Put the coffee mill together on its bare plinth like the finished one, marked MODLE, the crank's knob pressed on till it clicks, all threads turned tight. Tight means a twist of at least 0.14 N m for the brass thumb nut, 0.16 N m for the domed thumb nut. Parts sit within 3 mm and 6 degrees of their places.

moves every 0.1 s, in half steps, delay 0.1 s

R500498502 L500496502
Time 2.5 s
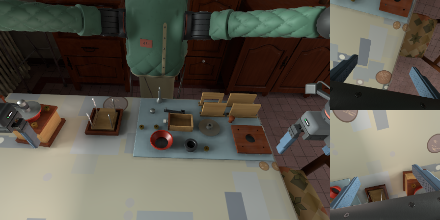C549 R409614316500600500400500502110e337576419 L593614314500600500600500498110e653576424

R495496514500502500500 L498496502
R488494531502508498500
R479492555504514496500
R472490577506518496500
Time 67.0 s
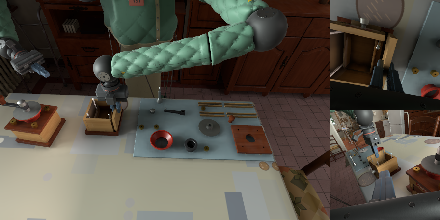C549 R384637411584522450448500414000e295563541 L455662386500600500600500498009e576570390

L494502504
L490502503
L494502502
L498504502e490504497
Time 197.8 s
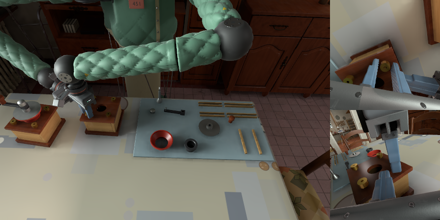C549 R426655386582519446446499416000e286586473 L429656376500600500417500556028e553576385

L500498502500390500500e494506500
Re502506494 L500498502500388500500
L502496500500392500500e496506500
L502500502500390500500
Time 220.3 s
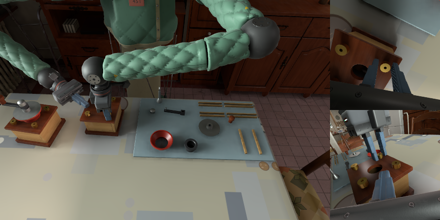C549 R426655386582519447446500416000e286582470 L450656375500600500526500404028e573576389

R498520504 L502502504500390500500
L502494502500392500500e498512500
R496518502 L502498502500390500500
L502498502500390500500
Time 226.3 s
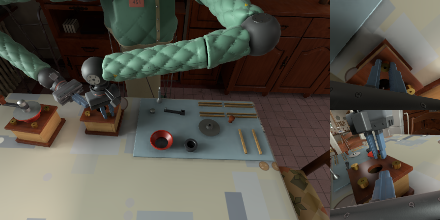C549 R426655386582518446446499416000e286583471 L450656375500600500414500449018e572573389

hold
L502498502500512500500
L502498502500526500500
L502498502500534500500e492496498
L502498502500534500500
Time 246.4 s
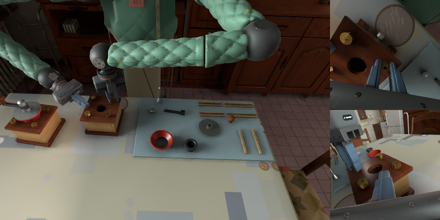C549 R427655386582519446446500416000e286583471 L451656396500600500595500532018e575578390

L500498502500608500500e490486497
R496520504e501498490 L500498502500610500500
Re500506496 L502498502500610500500e492482500
L500498502500610500500
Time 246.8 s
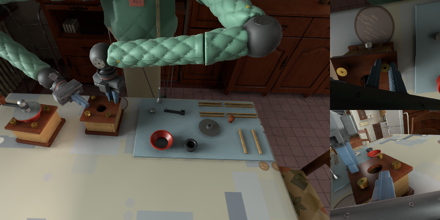C549 R427655386582519446446499416000e286582470 L451656396500600500588500453018e574575389

R496518502 L500498502500610500500e494484498
L502498502500608502500
L502498502500610502500
L502498502500606500500e496486498
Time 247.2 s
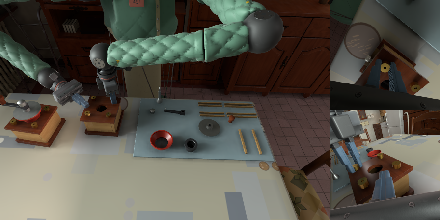C549 R426655386582519447446500416000e286583470 L451656396500600500525500403018e573571389

Re500502494 L502498502500580500500
L500498502500552500500
L500498502500540500500
L500498502500538500500e496492498
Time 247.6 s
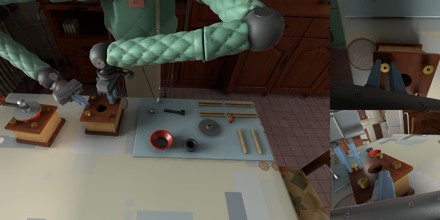C549 R426655386582519446446500416000e286583471 L451656396500600500472500404018e573569389

Re503500490 L502498502500536500500
L502498502500538500500
L502498502500538500500
R496520502 L500498502500536500500
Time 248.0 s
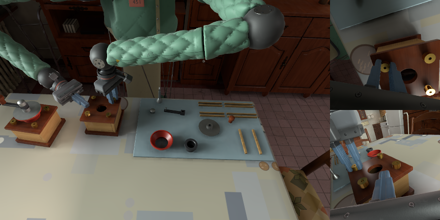C549 R426655386582519446446500416000e286583471 L451656396500600500447500415018e572568389

L500498502500538500500
L502498502500538500500
R496518502 L502498502500536500500
L502498502500536500500e494492500
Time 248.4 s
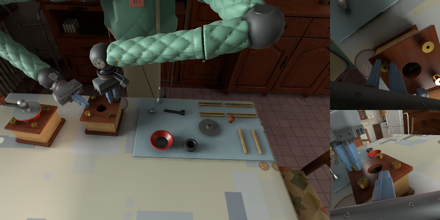C549 R426655386582519446446500416000e286583471 L451656396500600500426500433018e572568389

Re501498490 L500498502500538500500
L500498502500538500500
R498518502 L502498502500538500500
L502498502500496500500
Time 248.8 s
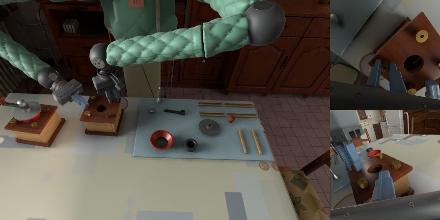C549 R426655386582519447446500416000e286583471 L451656396500600500411500455018e572565389

hold
hold
hold
hold
L500498502500512500500
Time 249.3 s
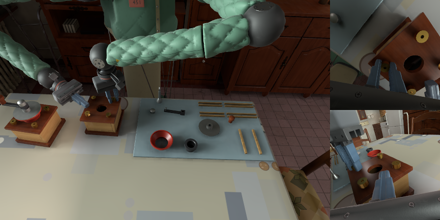C549 R426655386582519446446500416000e286583471 L451656396500600500413500451018e572566389

L502498502500526500500
L502498502500534500500
L502498502500534500500
L502498502500520500500e494496500
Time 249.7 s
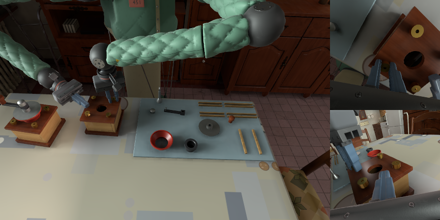C549 R426655386582519446446500416000e286583471 L451656396500600500405500467018e572566389

Re501498490 L502498502500508500500
hold
hold
L502498502500502500513
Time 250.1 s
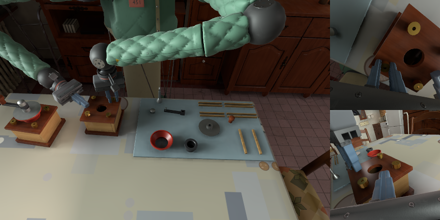C549 R426655386582519447446500416000e286583471 L451656396500600500404500473018e571564389

hold
R496520502
hold
L500496500500494500500
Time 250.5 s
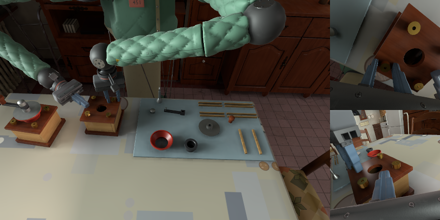C549 R426655386582519447446500416000e286583470 L451656396500600501404500473031e571564389

L500488500500456500500
L500480502498416500500
L502476502498398500500
R498518504 L500476502500394500500e500498500
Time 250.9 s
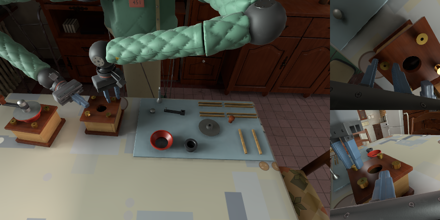C549 R426655386582518446446500416000e286583470 L451654396500600500423500436031e572564389

L494484502500394500500e492500498
R496518502 L486492501500396500500e484508495
L474498503500396500500e470510492
L464498504500394500500
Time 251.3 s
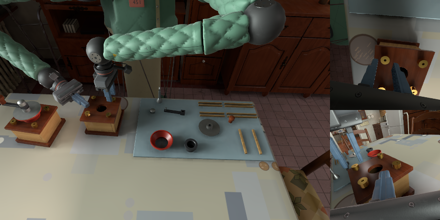C549 R426655386582519447446500416000e286583470 L449651396500600500491500400031e571564389

L456496504500392500500
L452494505500394502500
L454498506500396500500e453510489
Re503496488 L454498504500394500500e448508493
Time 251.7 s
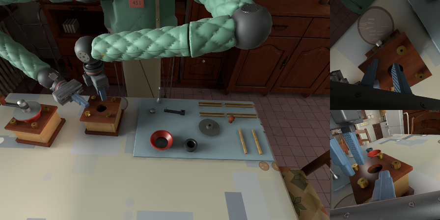C549 R426655386582519446446500416000e286584471 L439651396500600500565500424031e562567387

L460496502500394500500e454508494
Re502508496 L470498504500396500500
L482498503498394502500
L494506502498394502500
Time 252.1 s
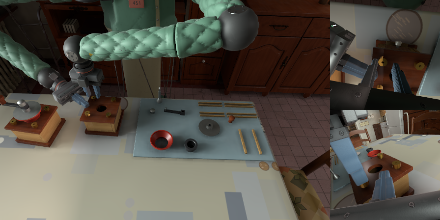C549 R426655386582519446446500416000e286584471 L431651397500600500600500495031e553568385

L500512502500394500500
L500512500500396500500
L500516502500394500500e496524498
L502516502500402502500e496518500
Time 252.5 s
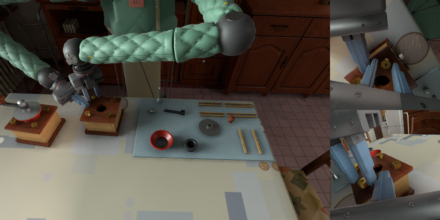C549 R426655386582519446446500416000e286583471 L430654396500600500573500568031e552571385

L502508502500440502500
L502502502500478500500
hold
hold
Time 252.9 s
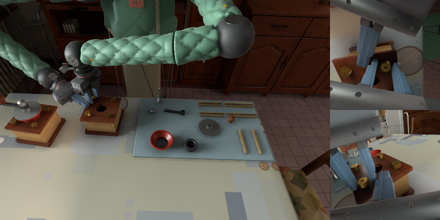C549 R426655386582519446446500416000e286584471 L430656397500600500544500590031e553574385

L502498504500500500478
L502498506500508500500
L502498504500546500500
L500498502500586500500e492496498
L500498502500604500500
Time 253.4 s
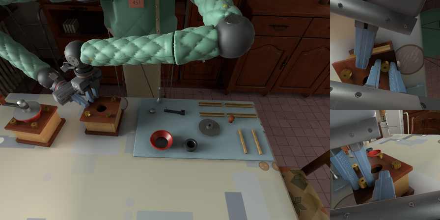C549 R426655386582519446446500416000e286584471 L430656397500600500557500582018e553573385

L500498502500608500500e490494499
L502498502500608500500
L502498502500608500500e494494500
R498520502 L502498502500608500500
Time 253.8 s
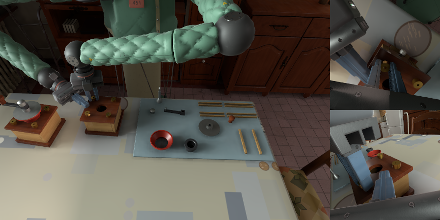C549 R426655386582519446446500416000e286584471 L430656397500600500599500516018e552571385

L502498502500608500500e490494499
L502498502500608500500
L502498502500608500500e492492500
L502498502500610500500
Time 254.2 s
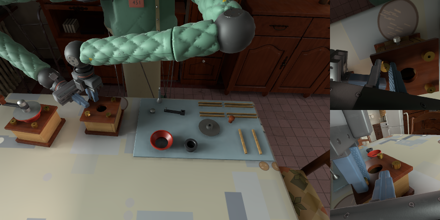C549 R426655386582519446446500416000e286583471 L430656397500600500579500439018e552569385

L502498502500608500500
L502498502500610500500e492498500
L502498502500610500500
L502498502500608500500e492496500
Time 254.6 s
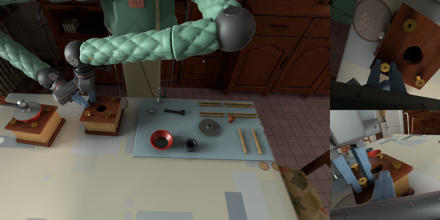C549 R427655386582518446446500416000e286584471 L430656397500600500508500400018e551568385

L502498502500606500500
R496518502 L502498502500608500500
L502498502500610500500e492498500
L502498502500610500500
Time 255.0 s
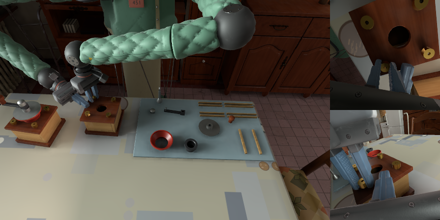C549 R426655386582519446446500416000e286584471 L430656397500600500433500426018e551567385

L502498502500608500500e492494500
L502498502500610500500
L502498502500608500500
L502498502500610500500e492498500
